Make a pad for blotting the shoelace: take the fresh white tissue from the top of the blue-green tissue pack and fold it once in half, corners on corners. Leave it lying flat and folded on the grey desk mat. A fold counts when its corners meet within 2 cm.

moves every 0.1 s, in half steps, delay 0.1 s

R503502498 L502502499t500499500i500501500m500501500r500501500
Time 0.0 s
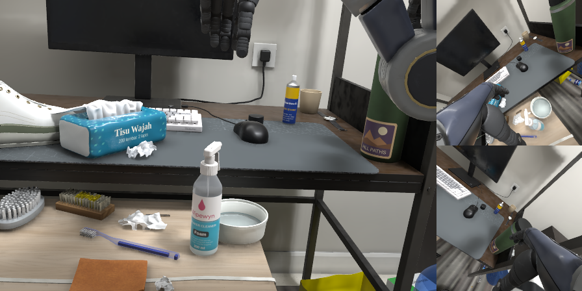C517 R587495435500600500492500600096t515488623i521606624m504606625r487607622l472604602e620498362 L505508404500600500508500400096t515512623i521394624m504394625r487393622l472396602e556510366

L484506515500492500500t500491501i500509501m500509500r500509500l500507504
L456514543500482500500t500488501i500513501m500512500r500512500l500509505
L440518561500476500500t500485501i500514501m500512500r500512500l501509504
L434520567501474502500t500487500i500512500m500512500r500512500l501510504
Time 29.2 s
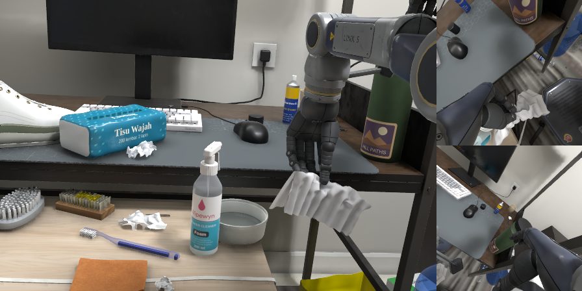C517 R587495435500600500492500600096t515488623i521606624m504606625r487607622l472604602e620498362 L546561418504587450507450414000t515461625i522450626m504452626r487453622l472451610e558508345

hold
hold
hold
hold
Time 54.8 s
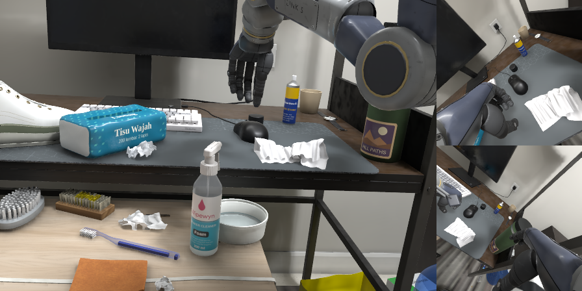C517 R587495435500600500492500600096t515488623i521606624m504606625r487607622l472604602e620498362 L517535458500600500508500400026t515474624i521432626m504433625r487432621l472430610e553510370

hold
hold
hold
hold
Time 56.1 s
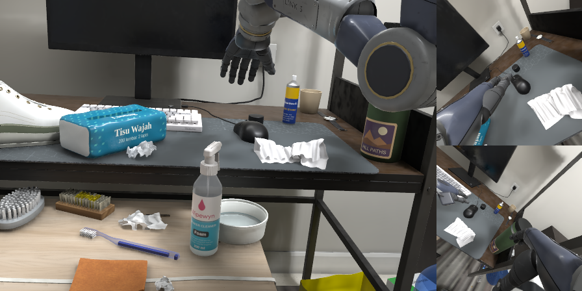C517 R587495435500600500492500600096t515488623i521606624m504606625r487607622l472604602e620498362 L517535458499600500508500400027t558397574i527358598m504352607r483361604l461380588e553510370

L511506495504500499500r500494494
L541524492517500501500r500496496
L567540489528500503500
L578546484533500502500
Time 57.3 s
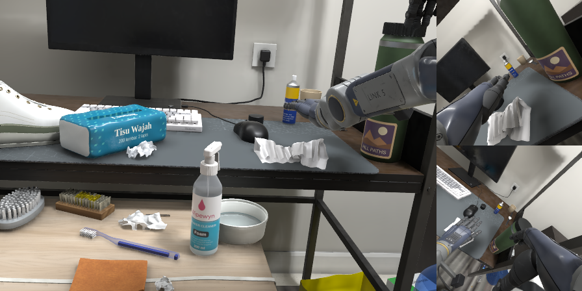C517 R587495435500600500492500600096t515488623i521606624m504606625r487607622l472604602e619498362 L553560455497588547507547412030t555396575i527356597m504346602r482355598l460377585e560505335

L527552501
L516546499
L506540498
L499532496
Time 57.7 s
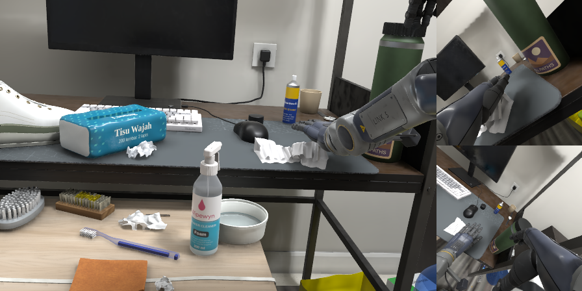C517 R587495435500600500492500600096t515488623i521606624m504606625r487607622l472604602e619498362 L557569456497588547507547412030t555396575i527356597m504346602r482355598l460377585e560506338

L496526491
L497522488
L496520486
L496518486
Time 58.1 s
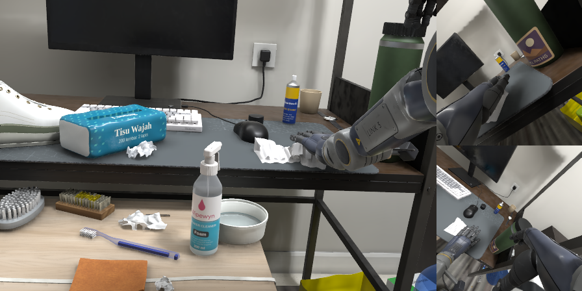C517 R587495435500600500492500600096t515488623i521606624m504606625r487607622l472604602e620498362 L556575454497588547507547412030t555396575i527356597m504346602r482355598l460377585e557506339

L497518485
L497518485
L497518488
L498516494
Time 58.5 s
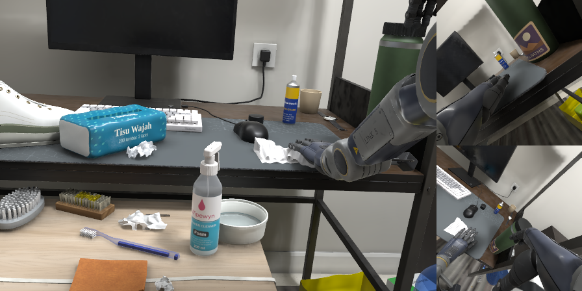C517 R587495435500600500492500600096t515488623i521606624m504606625r487607622l472604602e620498362 L555578451497588547507547412030t555396575i527356597m504346602r482355598l460377585e555506338

L501514497
hold
L502498499
L502480499
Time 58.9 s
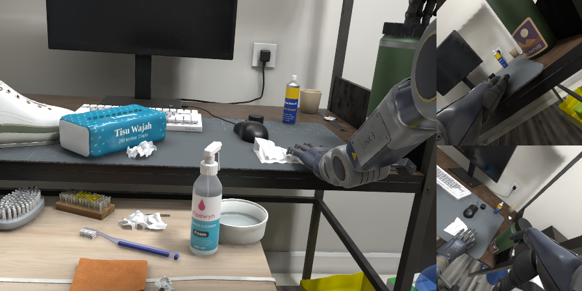C517 R587495435500600500492500600096t515488623i521606624m504606625r487607622l472604602e619498362 L555580451497588547507547412030t555396575i527356597m504346602r482355598l460377585e554506339

L499464498
L499458498
L494462499
L477472501
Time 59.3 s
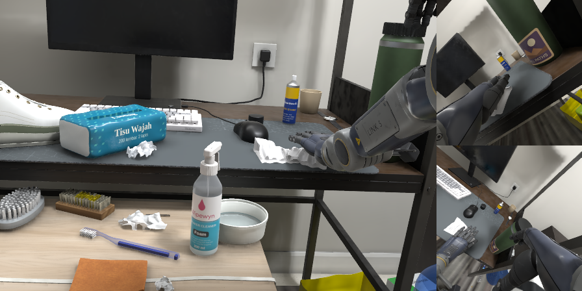C517 R587495435500600500492500600096t515488623i521606624m504606625r487607622l472604602e619498362 L555572451497588547507547412030t555396575i527356597m504346602r482355598l460377585e556505336

L461484502
L447492504
L437498506
L434500505
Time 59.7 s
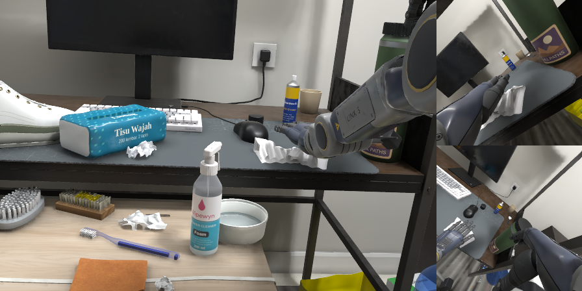C517 R587495435500600500492500600096t515488623i521606624m504606625r487607622l472604602e620498362 L543569452497588547507547412030t555396575i527356597m504346602r483355598l460377585e546504335

L443498504
L466498503
hold
hold
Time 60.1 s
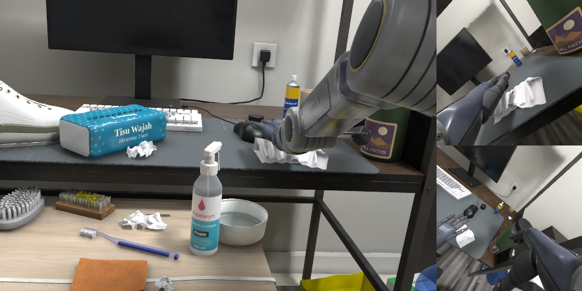C517 R587495435500600500492500600096t515488623i521606624m504606625r487607622l472604602e620498362 L535568452497588547507547412030t555396575i527356597m504346602r482355598l460377585e538503336

L505516497
L507530493
L509536492
L508534490
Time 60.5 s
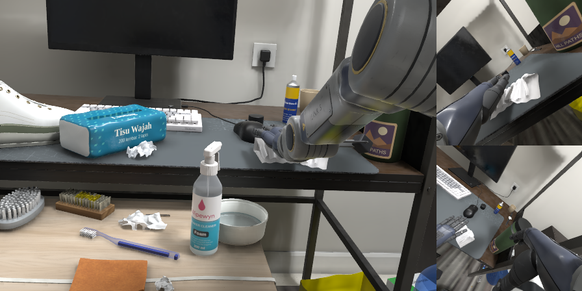C517 R587495435500600500492500600096t515488623i521606624m504606625r487607622l472604602e620498362 L536572452497588547507547412030t555396575i527356597m504346602r482355598l460377585e539504337

L507524488
L504514488
L502512489
L501510490
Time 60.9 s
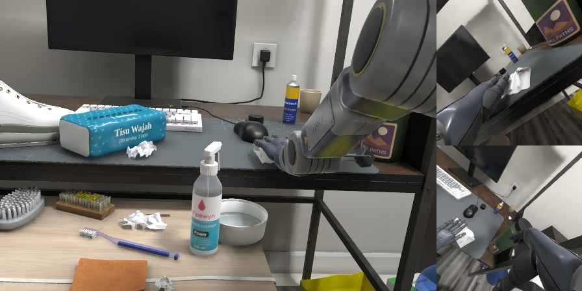C517 R587495435500600500492500600096t515488623i521606624m504606625r487607622l472604602e620498362 L537577449497588547507547412030t555396575i527356597m504346602r482355598l460377585e539504337

L501510490
L502512489
L503512493
L501512497
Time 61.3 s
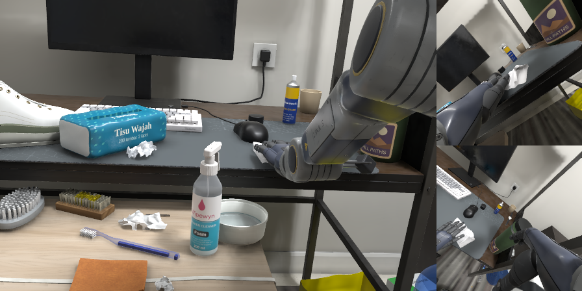C517 R587495435500600500492500600096t515488623i521606624m504606625r487607622l472604602e620498362 L537579447497588547507547412030t555396575i527356597m504346602r482355598l460377585e539504337

hold
L502500499
L502476499
L502454499
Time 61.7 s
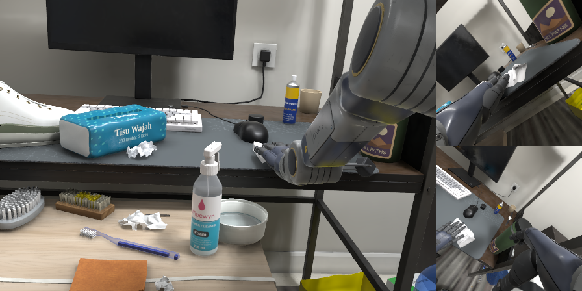C517 R587495435500600500492500600096t515488623i521606624m504606625r487607622l472604602e620498362 L537578447497588547507547412030t555396575i527356597m504346602r482355598l460377585e539504336

L502442499
L500442500
L497444502497496499500
L490446507493492497500
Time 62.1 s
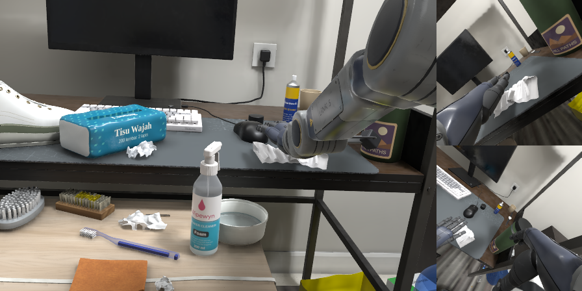C517 R587495435500600500492500600096t515488623i521606624m504606625r487607622l472604602e620498362 L536565448496589546508546412030t555396575i527356597m504346602r482355598l460377585e541502330

L483450511487484494500
L478454517481476493500
L471452521478472493500
L464450521477470491500
